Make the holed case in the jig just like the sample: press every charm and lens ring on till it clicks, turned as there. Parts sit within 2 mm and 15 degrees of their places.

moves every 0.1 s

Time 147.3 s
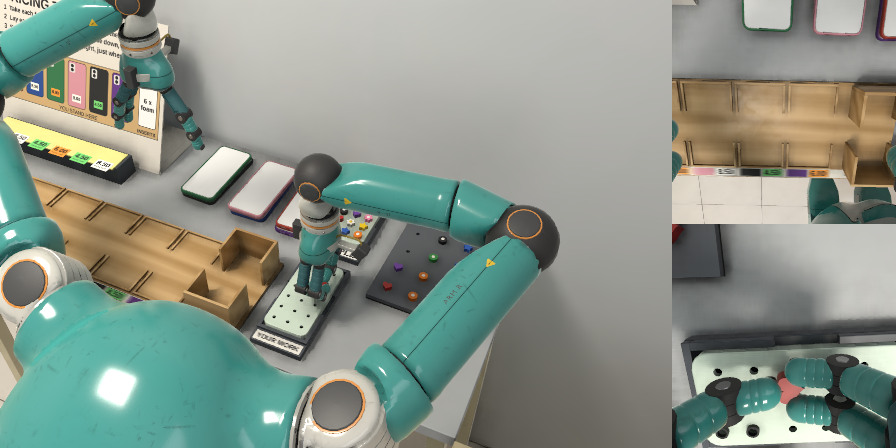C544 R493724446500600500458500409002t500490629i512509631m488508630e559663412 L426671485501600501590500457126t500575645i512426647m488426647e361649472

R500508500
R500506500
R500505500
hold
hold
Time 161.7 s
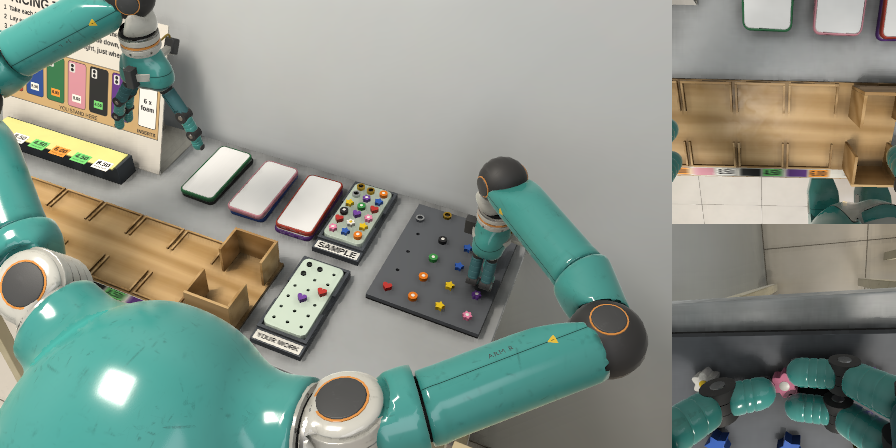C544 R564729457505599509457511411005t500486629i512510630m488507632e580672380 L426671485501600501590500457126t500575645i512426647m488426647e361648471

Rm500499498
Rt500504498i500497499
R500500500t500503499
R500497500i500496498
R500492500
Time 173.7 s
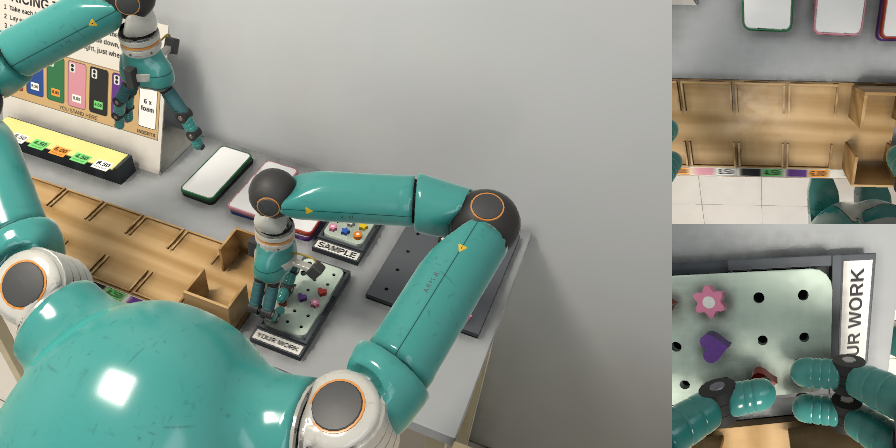C544 R474726436496600493458492410008t500487628i512512630m488512630e549664422 L426671485501600501590500457126t500575645i512426647m488426647e361648471

Rt500499502
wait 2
R500495500
R502489501t500495503i500503501m500504501
R515486506t500496501e509490489
R531487511501500499500t500498499m500503500e520493481
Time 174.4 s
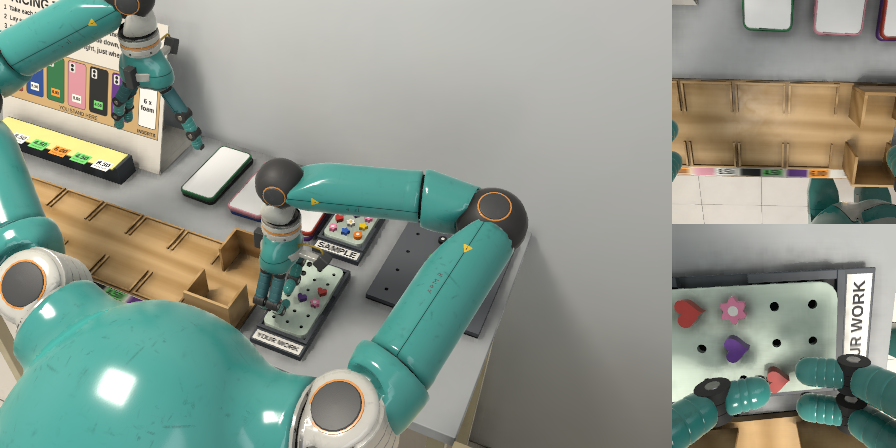C544 R479721438496600493458492410015t500483631i512515631m488515631e550662420 L425671485501600501590500457126t500575645i512426647m488426647e361648471

R546491516503500499500t500500499i500501500
R556496518503500499500
R559498519503500498500
R559499520503501498500
R559500521503501498500
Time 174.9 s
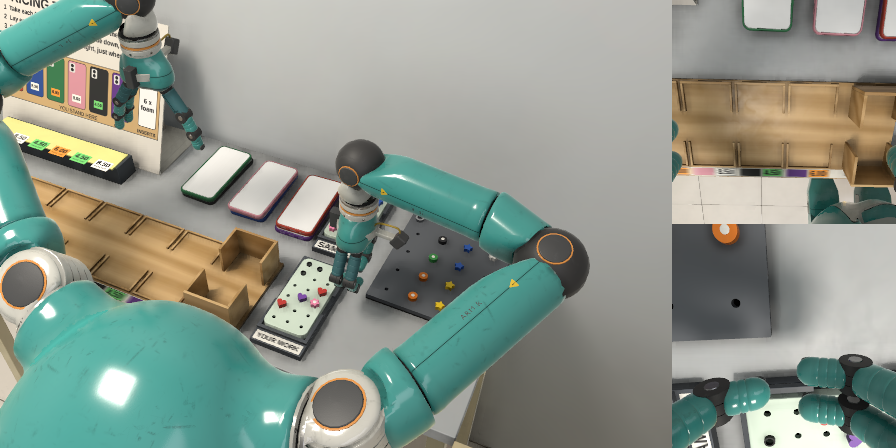C544 R510719449499600498457498410015t500483630i512515631m488515630e567665403 L426671485501600501590500457126t500575645i512426647m488426647e361648471

R559500521504500498500
R559500520504500498500e514503476
R559500520503500498500e511501479
R559499521503501498500
R559500520504501498500
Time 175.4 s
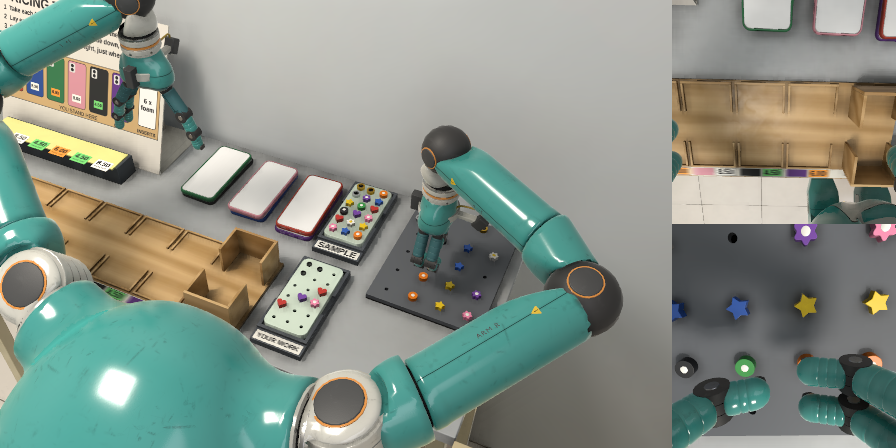C544 R544719460502600504457505410015t500483630i512515631m488515630e574667391 L426671485501600501590500457126t500575645i512426647m488426647e361648471

R559504520504500498500
R556507520503500498500
R546508517503500498500
R532506512
R517503506
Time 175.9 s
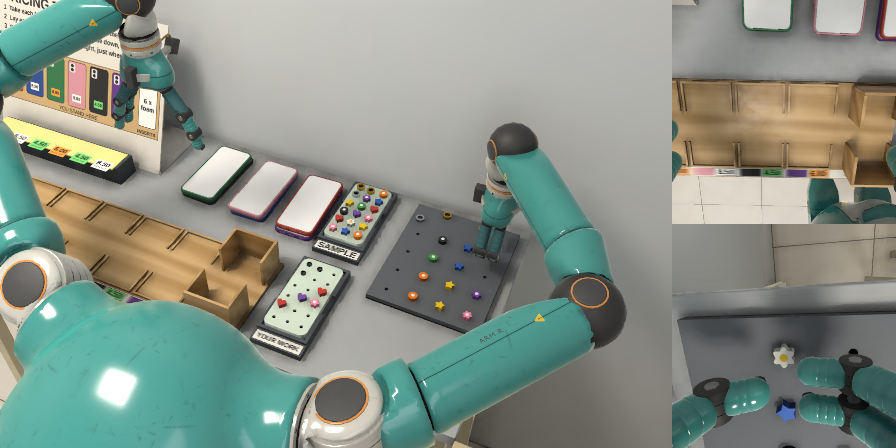C544 R569722468504600509457509410015t500483630i512515631m488516630e576671390 L426671485501600501590500457126t500575645i512426647m488426647e361648471

R504501502501500499500
hold
hold
R501512500
R501522500
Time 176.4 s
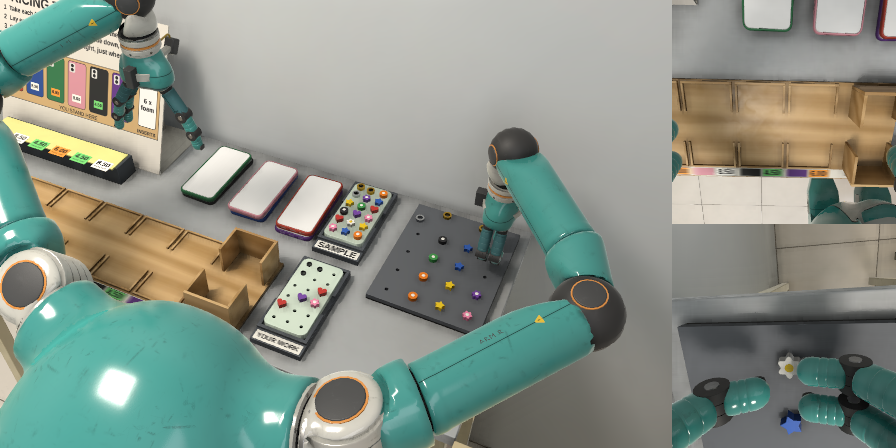C544 R570726469505599509457510410015t500483630i512515631m488516630e576672390 L426671485501600501590500457126t500575645i512426647m488426647e361648471

R501518500
R500508500t500505500i500496500m500496500
R500503500i500495500m500495500
R500501500t500505500i500495500
Rt500504500i500495500m500495500
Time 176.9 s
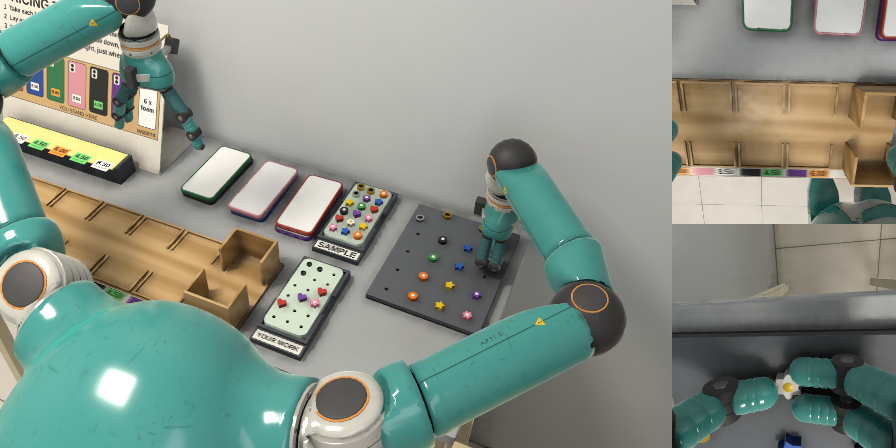C544 R570730469505599509457511410006t500488630i512511631m488511630e577674389 L426671485501600501590500457126t500575645i512426647m488426647e361648471

Rt500501500i500495500m500495500
Rt500498500i500500499m500495500
Ri500500499m500494499
Rt500502499i500498499m500499499
Rt500504498i500497499m500499498
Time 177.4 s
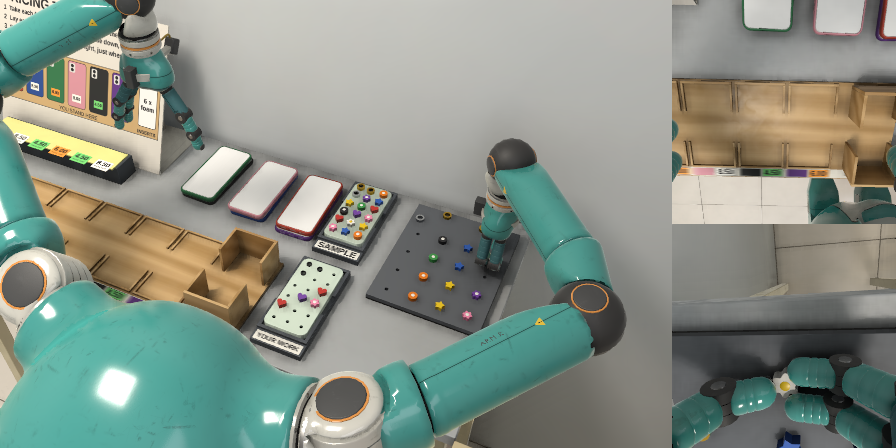C544 R570730469505599509457511410005t500487630i512510631m488508631e577674389 L426671485501600501590500457126t500575645i512426647m488426647e361648471

Ri500496499
R500500500
R500497500
R500492500i500496498
R497486499
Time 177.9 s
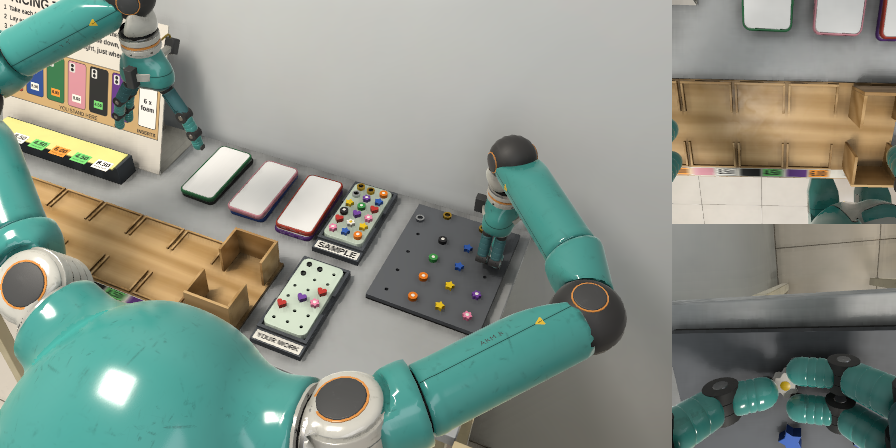C544 R570727469505599509457511410004t500488629i512510631m488509630e577674389 L426671485501600501590500457126t500575645i512426647m488426647e361648471

R492483497e499490497
R481482493
R470483489
R458488484
R450493482
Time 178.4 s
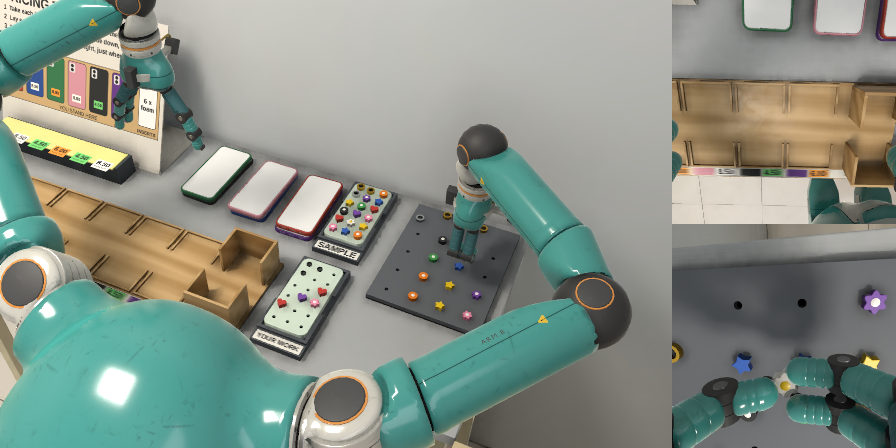C544 R553719463505599510457511410004t500488629i512510631m488509630e576669388 L426671485501600501590500457126t500575645i512426647m488426647e361648471

R447498480
R445500480e495493507
R446500480m500498499
R447500480t500504498
R446500480500499500500
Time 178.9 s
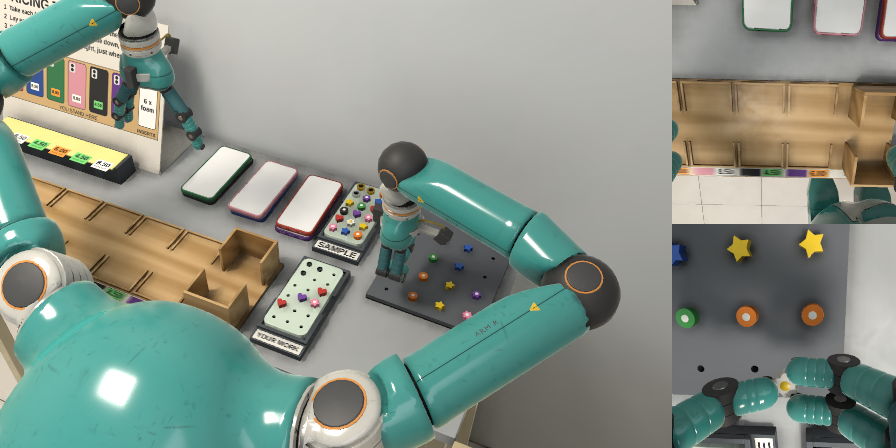C544 R523718452505599510457511410004t500488629i512510631m488509630e573665392 L426671485501600501590500457126t500575645i512426647m488426647e361648471

R446501481
R446500481
R446500481e477490530
R445502480e472488532
R447503481e468488532
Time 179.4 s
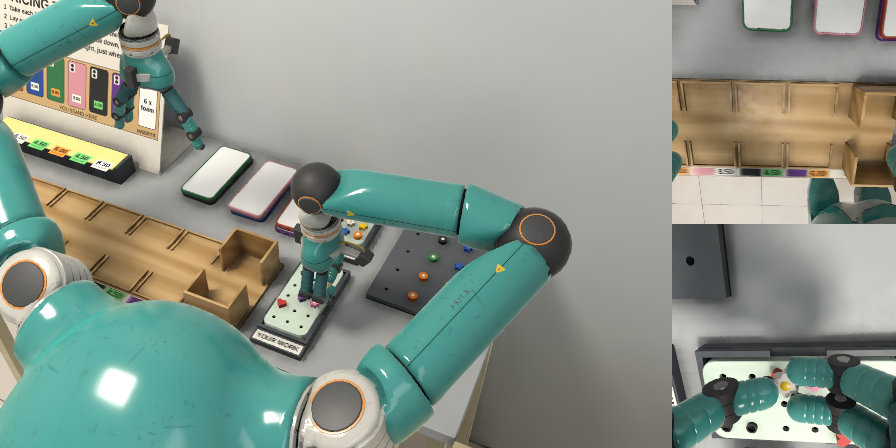C544 R492719441505599510458511410004t500488629i512510631m488509631e561660408 L426671485501600501590500457126t500575645i512426647m488426647e361648471

R459503485e471493526
R471503489
R484502494
hold
hold
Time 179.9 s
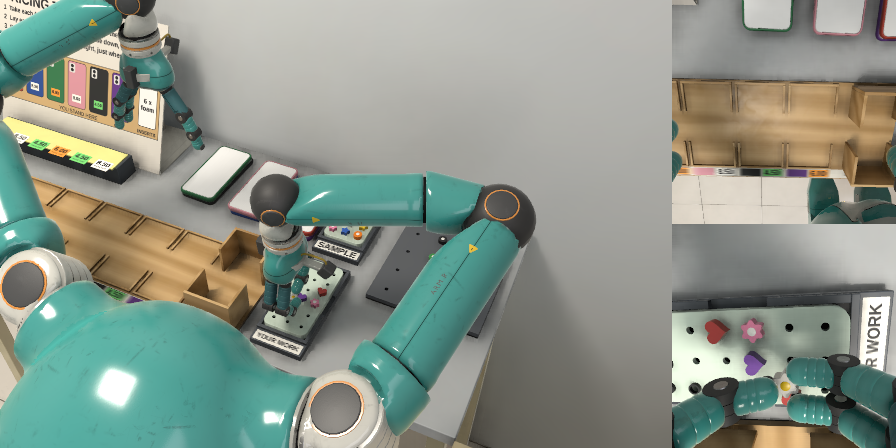C544 R481720437504599510458511410004t500488629i512510631m488509631e551658417 L426671485501600501590500457126t500575645i512426647m488426647e361648471

hold
R500507500
R500513500
R500512500
R500508500
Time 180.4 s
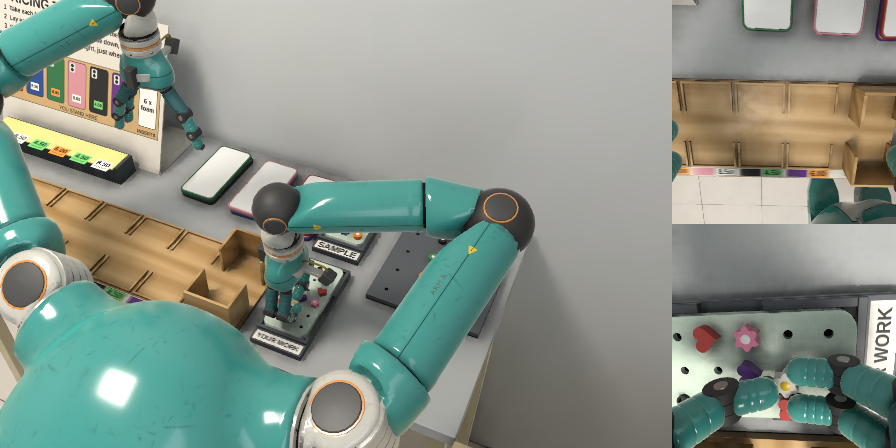C544 R481724437504599510458511410004t500488629i512510631m488509631e552661418 L426671485501600501590500457126t500575645i512426647m488426647e361648471

R500506500
R500505500
R500503500
hold
hold
R500502500
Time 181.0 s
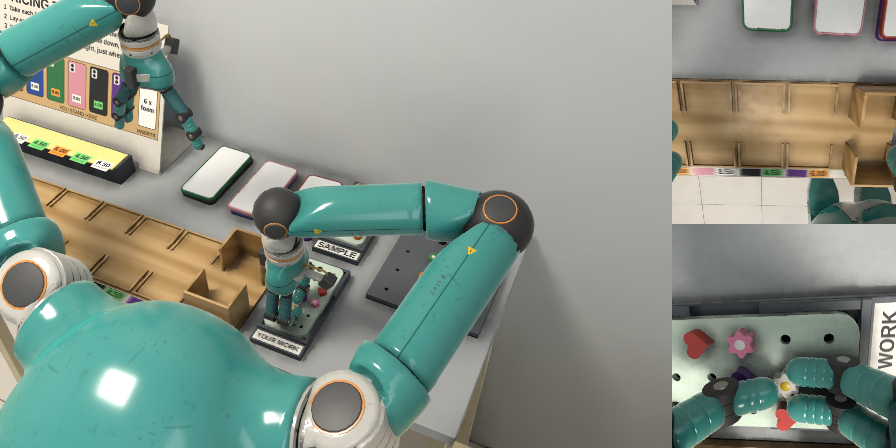C544 R481726437504599510458511410004t500488629i512510631m488509631e552662418 L426671485501600501590500457126t500575645i512426647m488426647e361648471

R500504500
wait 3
Rt500502499i500498499m500499499
Rt500499500i500501499m500502500
Rt500498500i500503499m500504500
Ri500503500
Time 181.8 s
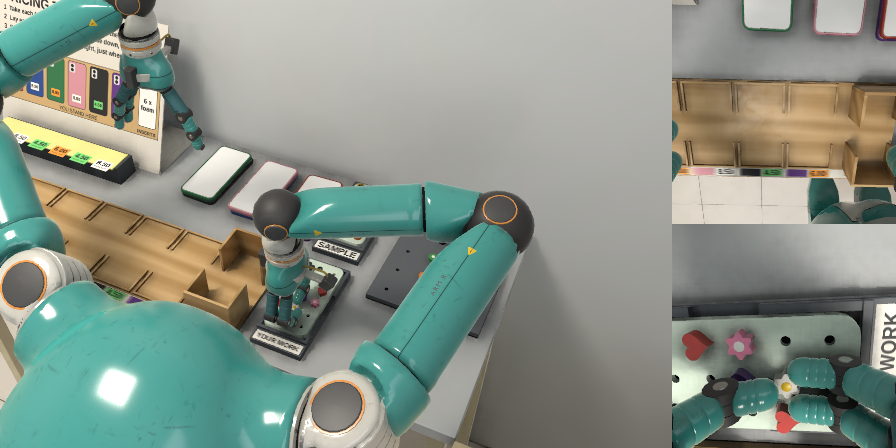C544 R481727437504599510458511410006t500488628i512511630m488510630e552662418 L426671485501600501590500457126t500575645i512426647m488426647e361648471

Rt500497501i500503500
R500501500t500497502
R500494500
R503487502t500492503i500504500m500504500
R514484509499506500500t500493501i500506500m500506500
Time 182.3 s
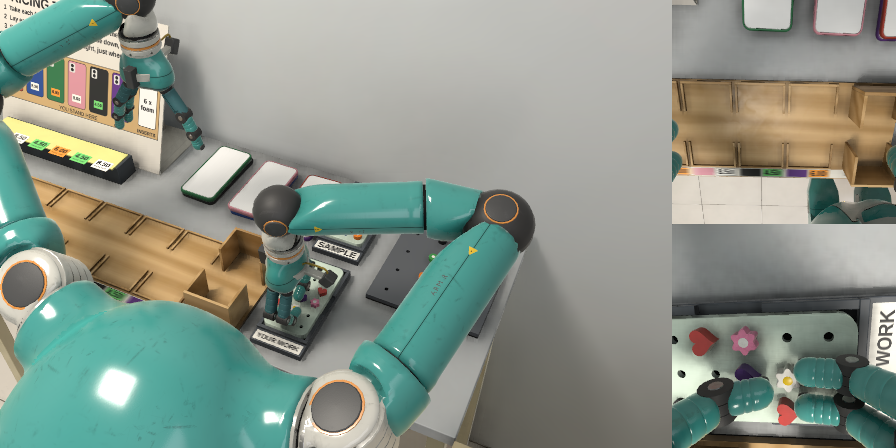C544 R482724437504599510458511410013t500484630i512514630m488514631e552661418 L426671485501600501590500457126t500575645i512426647m488426647e361648471

R528485516498513501500t500495500
R542490524498518501500
R551495529498522502500t500500499e526503473
R555498531498524502500
R555499531498524502500
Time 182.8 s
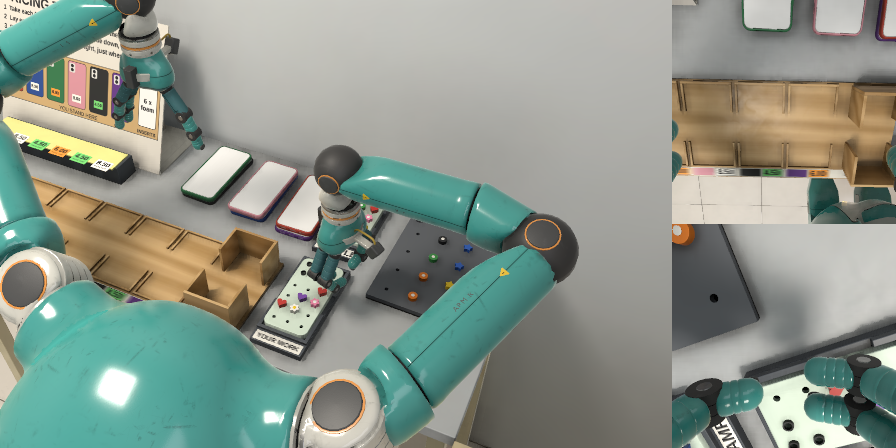C544 R505719450504600504428505430022t500480629i512519630m488519631e564662405 L426671485501600501590500457126t500575645i512426647m488426647e361648471

R554500531499524501500
R555500532499524501500
R555500532499524502500
R554500531499524503500
R555500532500524502500e499503503
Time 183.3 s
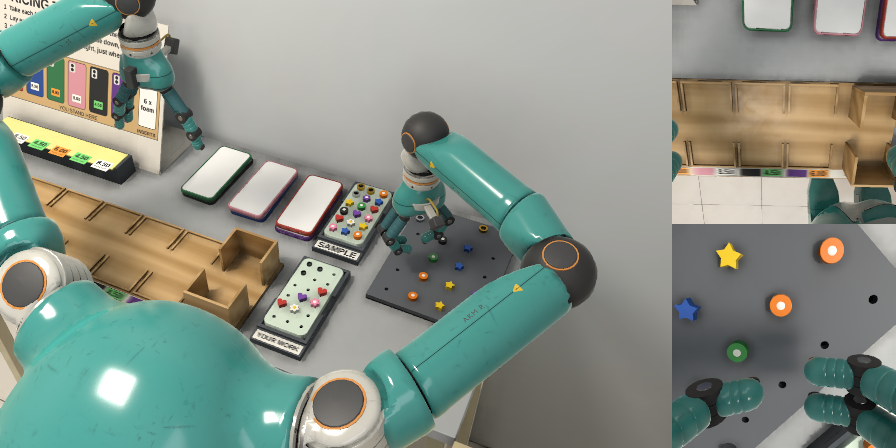C544 R536719468500600500405500470022t500480629i512519630m488519631e569666401 L426671485501600501590500457126t500575645i512426647m488426647e361648471

R554501532500524502500e495503509
R554503532500524502500e492507515
R552508531501523502500e489508519
R542508526501518501500
R529507518501513501500
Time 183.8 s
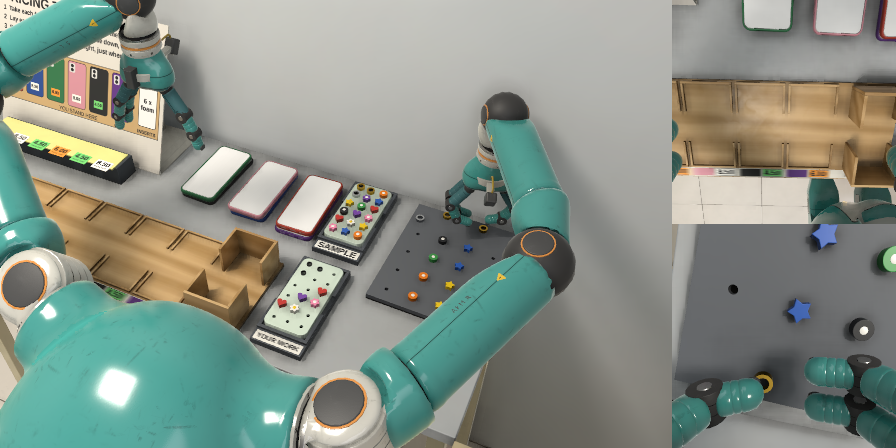C544 R565722483495600500401495513022t500480629i512519630m488519631e564670409 L426671485501600501590500457126t500575645i512426647m488426647e361648471

R514503510501507500500
R504501504
hold
hold
hold
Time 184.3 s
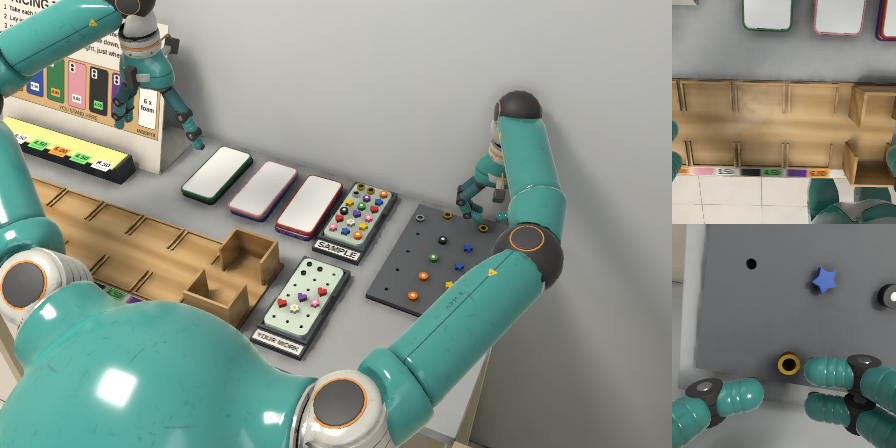C544 R569723486495600501402495519022t500480629i512519630m488519631e562671412 L426671485501600501590500457126t500575645i512426647m488426647e361648471

hold
R499500501
hold
hold
hold
R501512500
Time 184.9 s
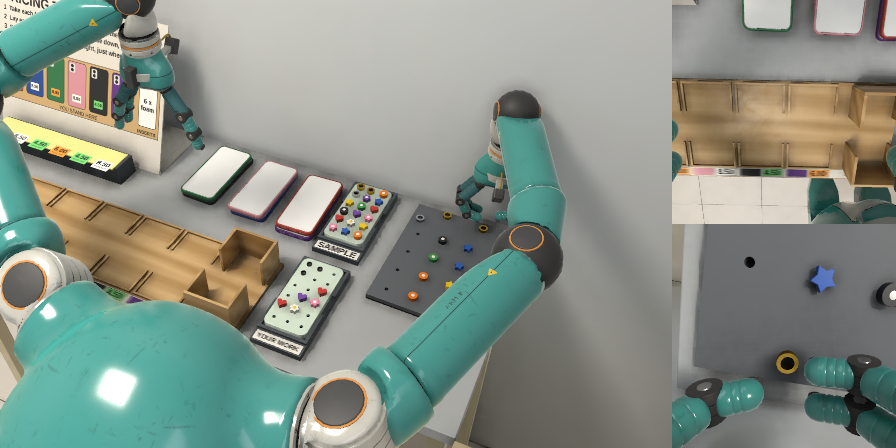C544 R569723486495600501402495519022t500480629i512519630m488519631e562671412 L426671485501600501590500457126t500575645i512426647m488426647e361648471

R502522500
R502519499
R500509500t500505500i500496500m500496500
R500503500i500495500m500495500
R500501500t500505500m500495500
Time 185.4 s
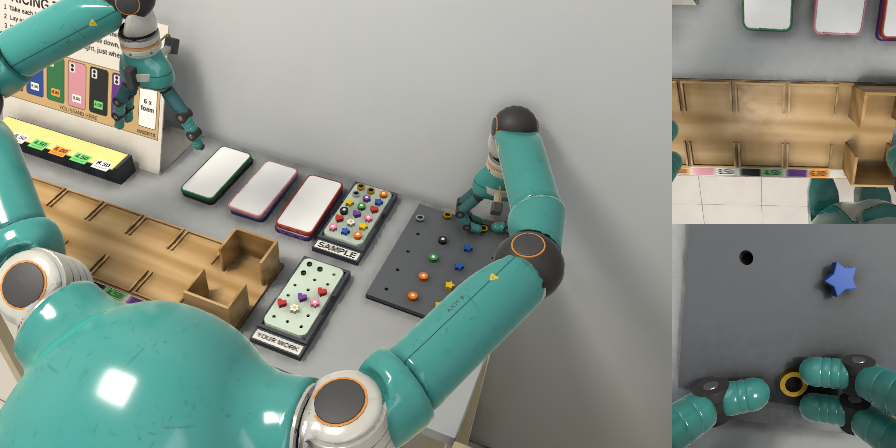C544 R569730486495600501402495519015t500484629i512516630m488515631e563674412 L426671485501600501590500457126t500575645i512426647m488426647e361648471

Rt500503500i500495500m500495500
Rt500502500i500495500m500495500
Rt500503500i500495500m500495500
Rt500503500i500495500m500495500
Rt500499500i500498500m500495500
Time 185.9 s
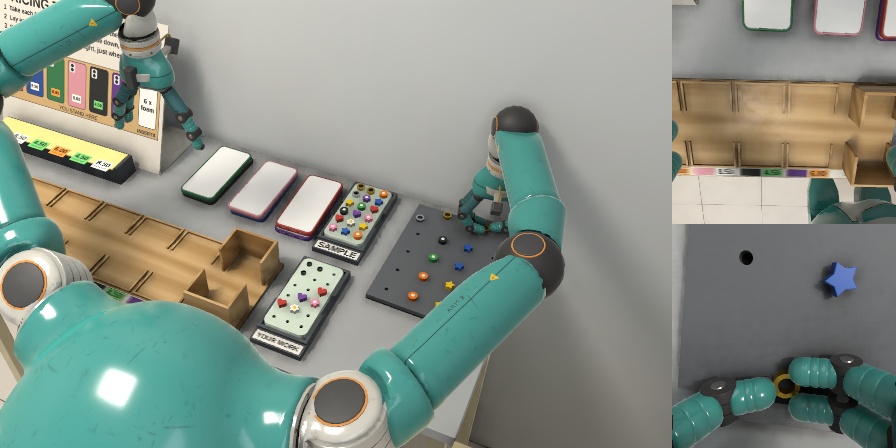C544 R569730486495600501402495519007t500487630i512511631m488510631e563674412 L426671485501600501590500457126t500575645i512426647m488426647e361648471

Rt500500499i500499499m500499499
Rt500503498i500498498m500498498
Rt500502499i500499499m500500499
Rt500503499i500498499m500499499
Rm500498499
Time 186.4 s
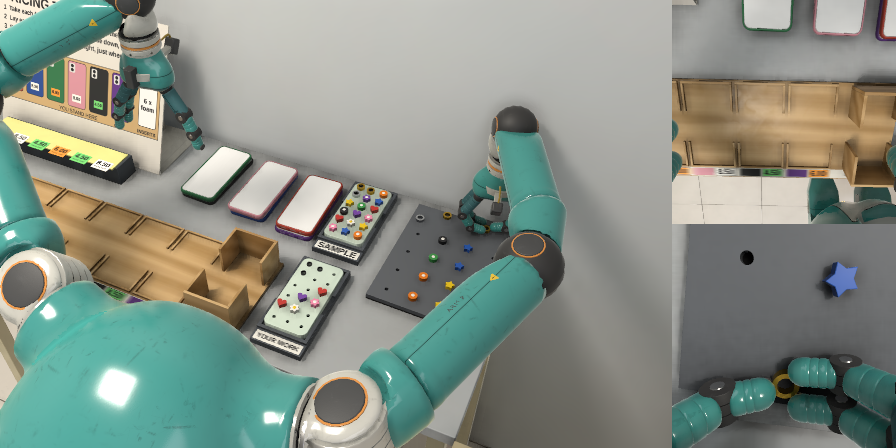C544 R569730486495600501402495519006t500487629i512511631m488509631e563674412 L426671485501600501590500457126t500575645i512426647m488426647e361648471

hold
hold
R500496500
R499491500
R496485499
R492481497
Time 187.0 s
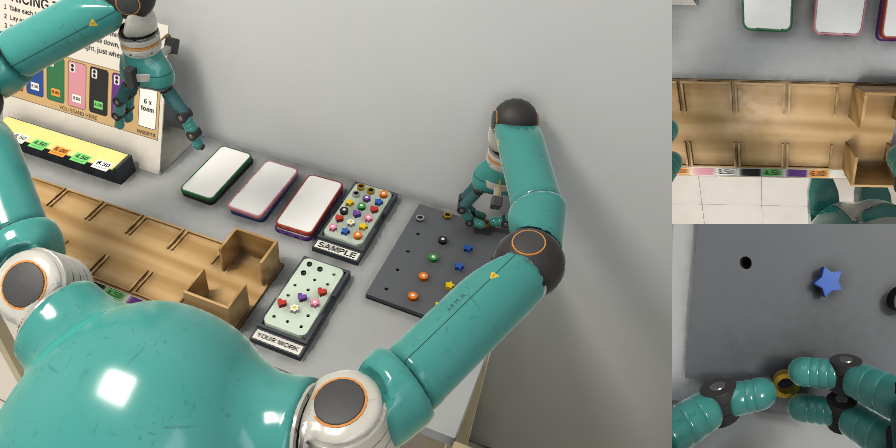C544 R568725486495600501402495519006t500487629i512511631m488509631e563673411 L426671485501600501590500457126t500575645i512426647m488426647e361648471

R481480494500496500500
R468482490500491500500
R454488487500487500500
R445493484500484500500
R442498483499483500500
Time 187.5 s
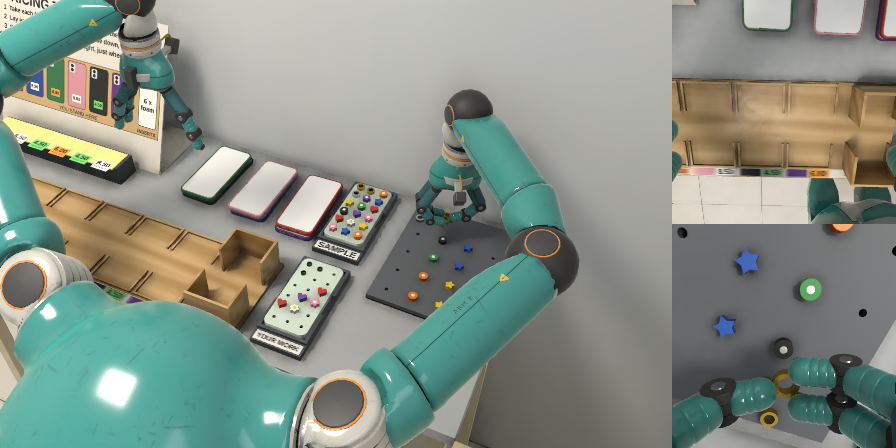C544 R545718479495600500400495497006t500487629i512511631m488509631e565667407 L426671485501600501590500457126t500575645i512426647m488426647e361648471

R441500483499483501500i500497498
R440500483500483501500t500503499i500496498m500497499
R441500483500483500500
R440500483499483500500t500502499i500497498
R441501483499483501500e484495516
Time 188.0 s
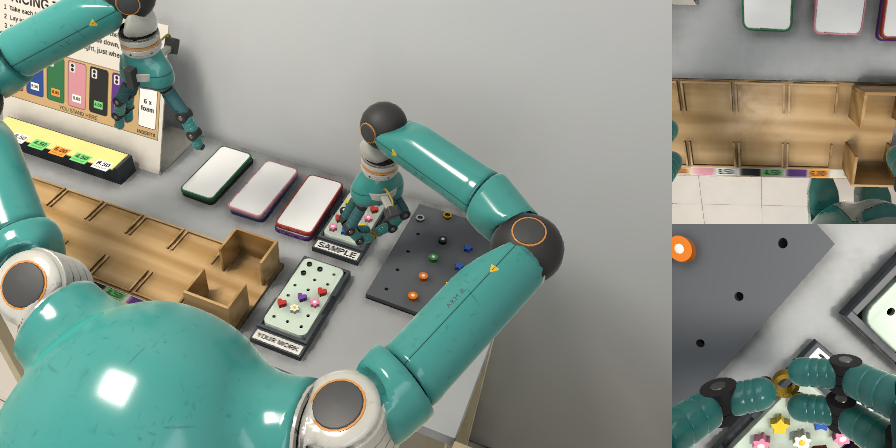C544 R512718470496600498407495464006t500487629i512510631m488509631e561666411 L426671485501600501590500457126t500575645i512426647m488426647e361648471

R442503483500483501500e481493517
R444504484500484501500e478497520
R454505486499487500500m500498498
R467504491500491500500
R482502495500495501500
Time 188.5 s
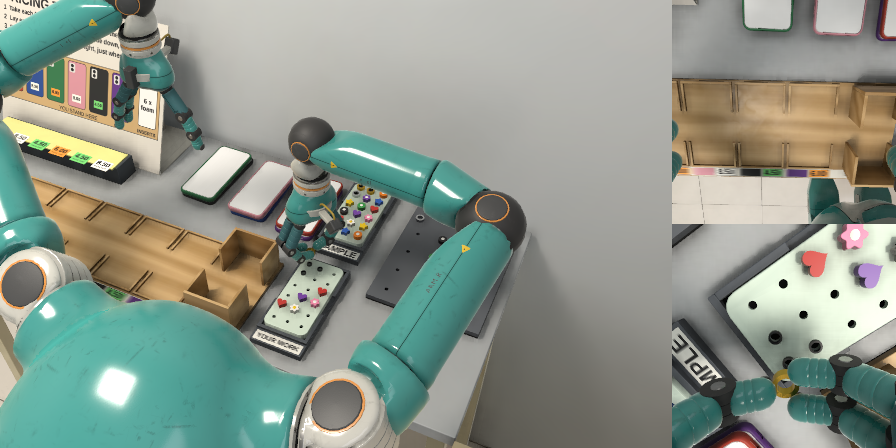C544 R487720462496600497418495443006t500487629i512510631m488509631e550664421 L426671485501600501590500457126t500575645i512426647m488426647e361648471

hold
hold
hold
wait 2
R501501500
hold
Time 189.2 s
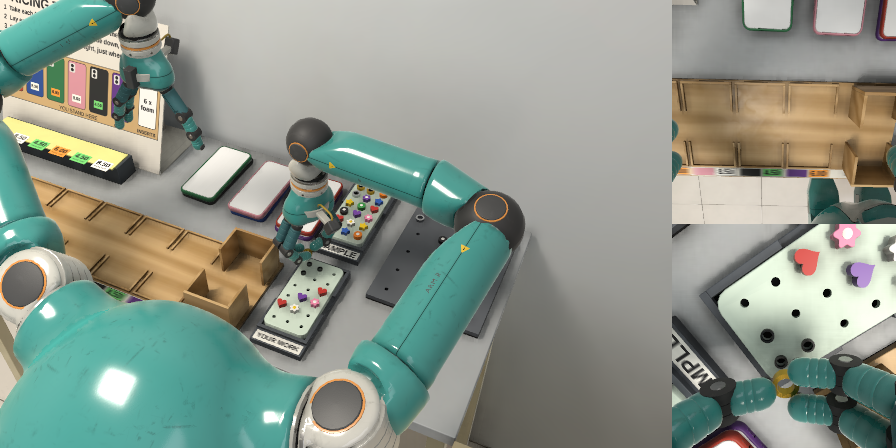C544 R487720462495600497418495443006t500487629i512510631m488509631e550664421 L426671485501600501590500457126t500575645i512426647m488426647e361648471

hold
hold
R501508500
R501515501
R501514501
R500509500
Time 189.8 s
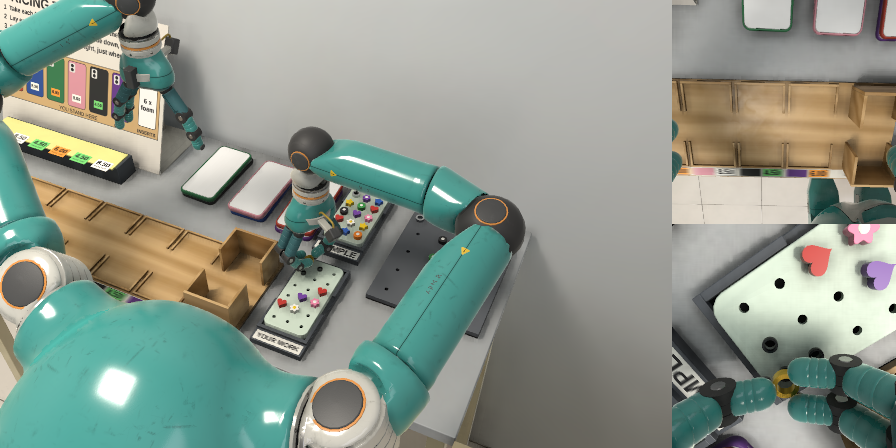C544 R487725463496600497418495443006t500487629i512510631m488509631e550667421 L426671485501600501590500457126t500575645i512426647m488426647e361648471

R500506500
R500505500
hold
hold
Rt500502500
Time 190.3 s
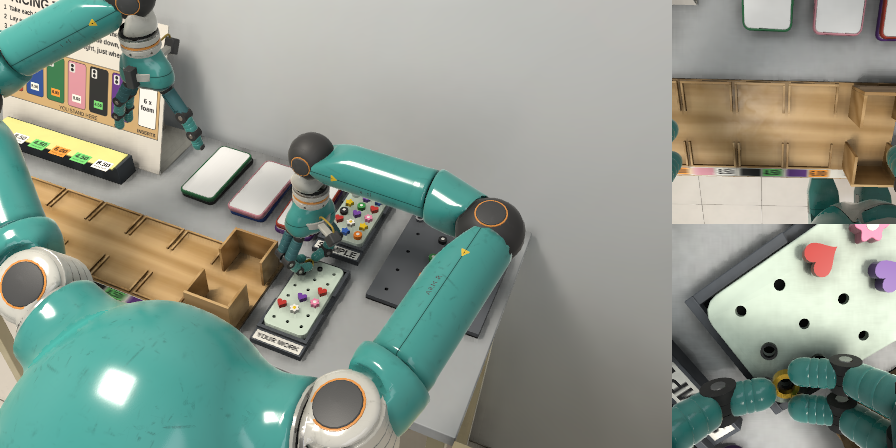C544 R487727462496600497418495443006t500487629i512510631m488509631e551668421 L426671485501600501590500457126t500575645i512426647m488426647e361648471

Rm500497499
Rt500503499i500496498
R500502501
R500503501
hold
hold
Rt500501500i500498499m500498499
Rt500500501i500499500m500499500
Rt500498500i500502500m500502500
Rt500497500i500503500m500503500
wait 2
R500497500
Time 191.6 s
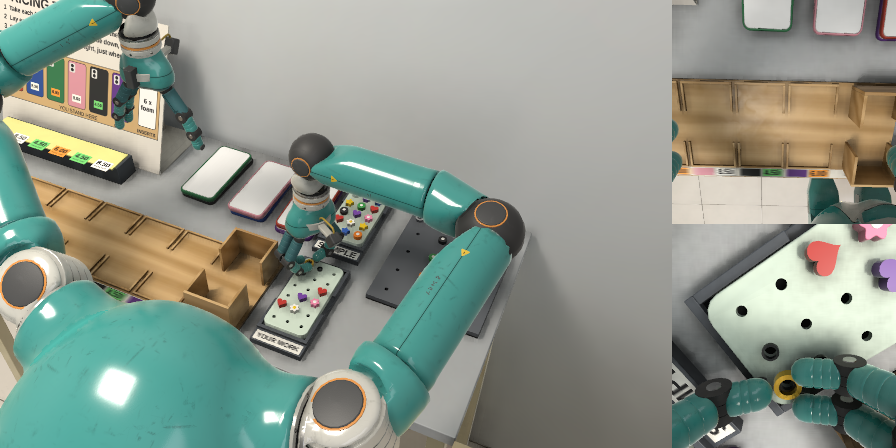C544 R487728463496600497418495443011t500485629i512512630m488512631e551668422 L426671485501600501590500457126t500575645i512426647m488426647e361648471

R500489499i500502501
R507483503500502500500t500495500i500507501m500507500
R519482509500506499500t500496500i500506500
R532486515501511499500
R542492520501515499500
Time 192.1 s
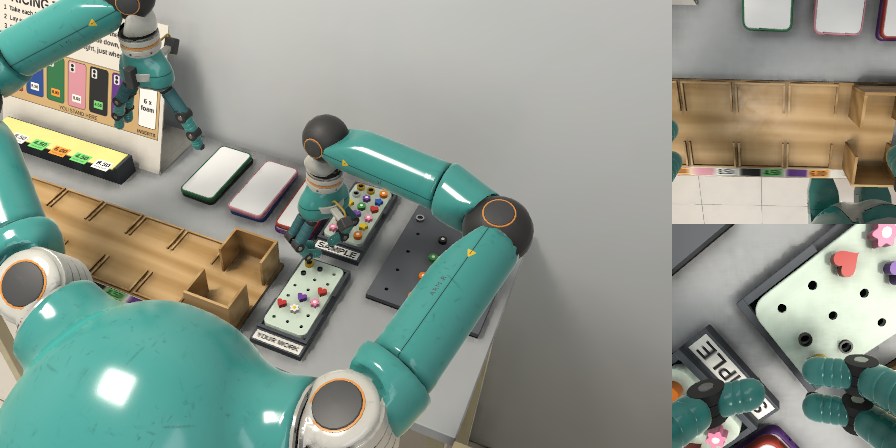C544 R495720466496600498413496450021t500481629i512519631m488518631e553665418 L426671485501600501590500457126t500575645i512426647m488426647e361648471

R547497523500517499500
R548499524500517499500
R549499525501517499500
R549500524501517499500
R548500524500517499500
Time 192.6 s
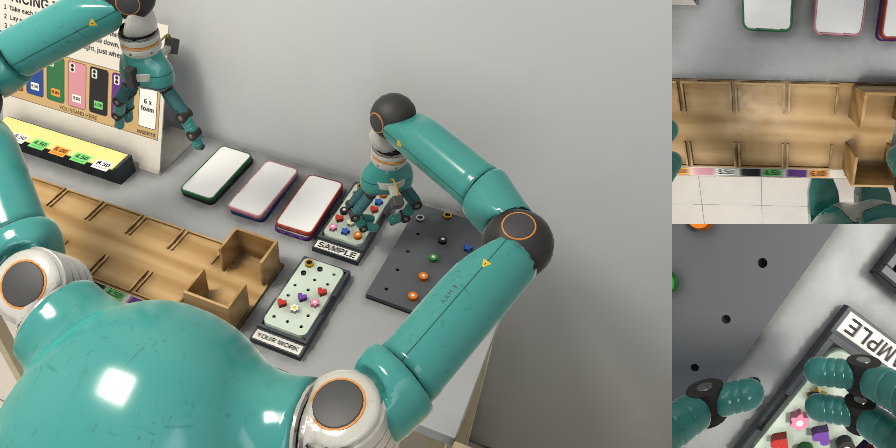C544 R522719479497600499402497481022t500480629i512519630m488519631e559667414 L426671485501600501590500457126t500575645i512426647m488426647e361648471

R548500524500517498500
R548502524501516498500
R549505525501517498500
R542507522500515498500
R532507517500511499500
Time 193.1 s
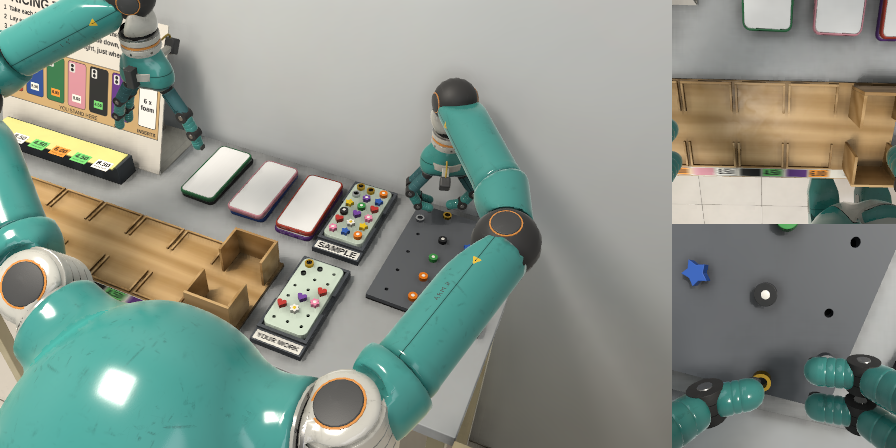C544 R549721492499600499401499513022t500480629i512519630m488519631e555670419 L426671485501600501590500457126t500575645i512426647m488426647e361648471

R520505511501507499500
R508503504
hold
hold
hold
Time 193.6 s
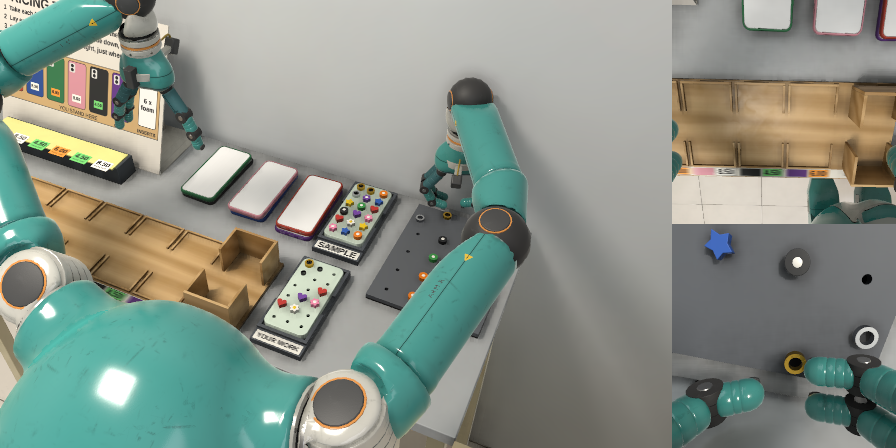C544 R554723495500600500402500519022t500480629i512519630m488519631e553671420 L426671485501600501590500457126t500575645i512426647m488426647e361648471

hold
R499512501
R499523501
R499520500
R499509500t500505500i500496500m500496500
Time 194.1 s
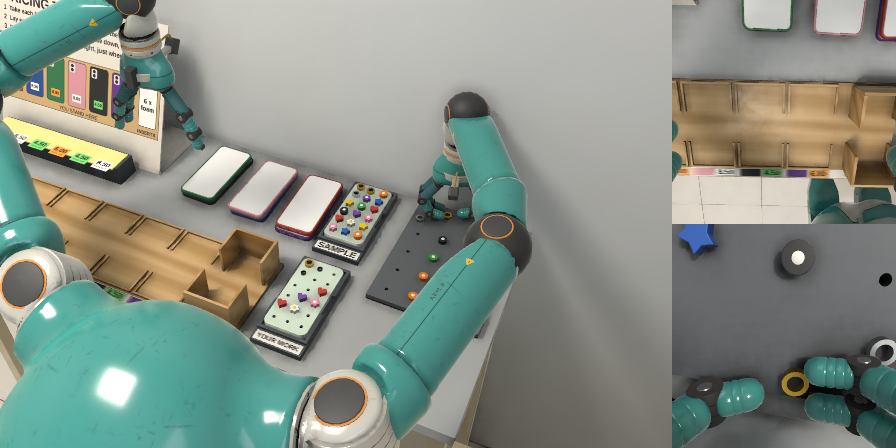C544 R554730495500600500402500519022t500480629i512519630m488519631e554674420 L426671485501600501590500457126t500575645i512426647m488426647e361648471

R500502500i500495500m500495500
R500501500t500505500i500495500m500495500
Rt500503500i500495500m500495500
R500500500t500502500i500495500m500495500
Rt500502500i500495500m500495500
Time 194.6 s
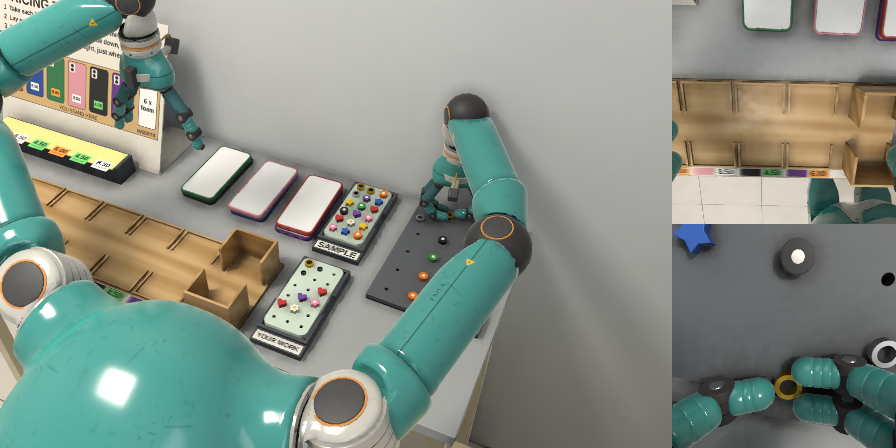C544 R554730495500600500402500519009t500486629i512512631m488512631e554675420 L426671485501600501590500457126t500575645i512426647m488426647e361648471

Rt500503500i500495500m500495500
Rt500499500i500495500m500498500
Rt500500499i500499499m500499499
Rt500502498i500498498m500498498
hold
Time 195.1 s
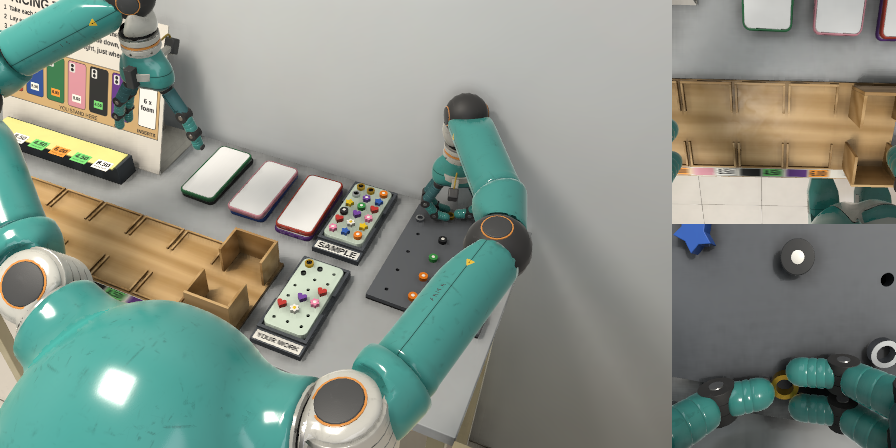C544 R554730495500600500402500519007t500486629i512509631m488510631e554675420 L426671485501600501590500457126t500575645i512426647m488426647e361648471

Rt500503499
R500499500m500498499
R500496500
R500492500
R498486499
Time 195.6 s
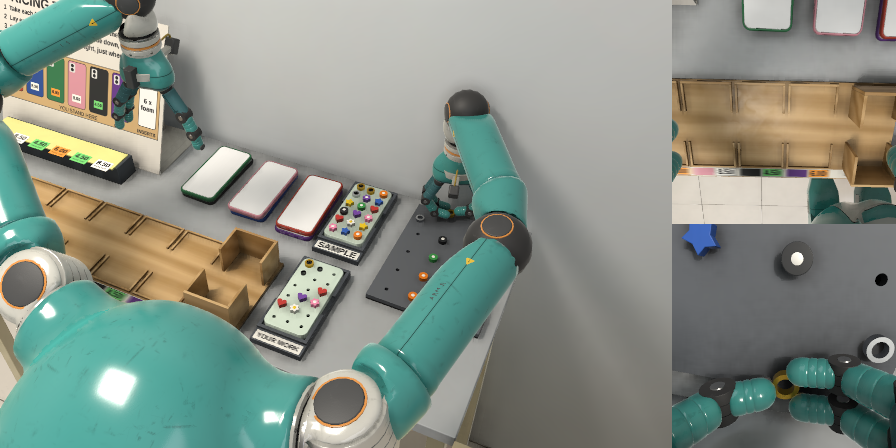C544 R554728495500600500402500519006t500487629i512510631m488510631e554674420 L426671485501600501590500457126t500575645i512426647m488426647e361648471

R493481496500499500500m500497499
R483479490499490500500e504484492 Le501500500
R472481483499479500500
R459488476500470500500m500497498
R451495471500463500500
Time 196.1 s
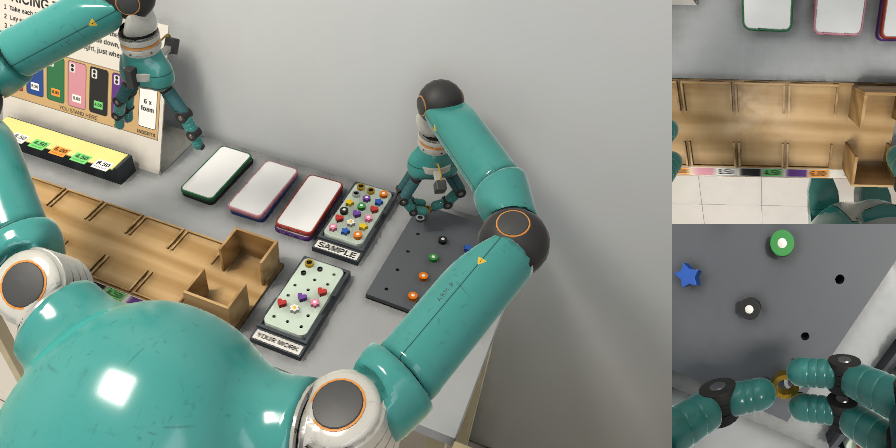C544 R538719486500600500402500483006t500487629i512510631m488510631e557667415 L426671485501600501590500457126t500575645i512426647m488426647e361648471

R447498470500460500500t500503499i500497499m500496498
R447500470499459500500
R447500469499459501500
R447501469499460501500
R447502470499460500500
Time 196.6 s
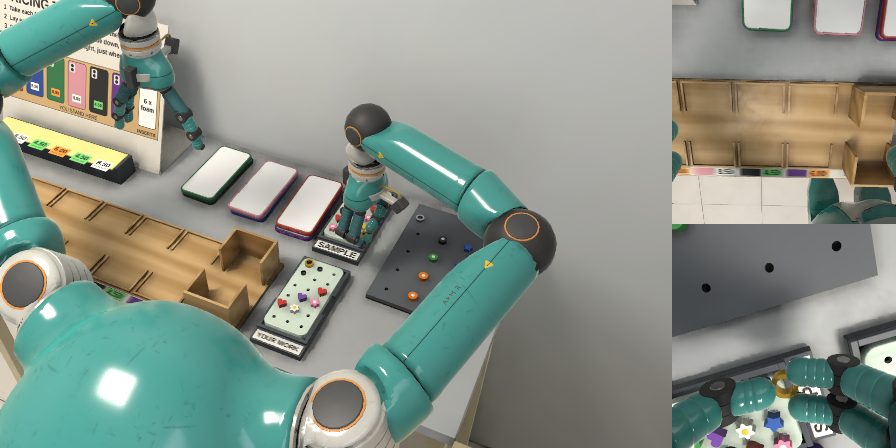C544 R509719469501600501442501418006t500487629i512509631m488510631e559666413 L426671485501600501590500457126t500575645i512426647m488426647e361648471

R448504471499461500500e487498512
R459505477499469501500
R471505483499477501500
R485503491500488501500
hold
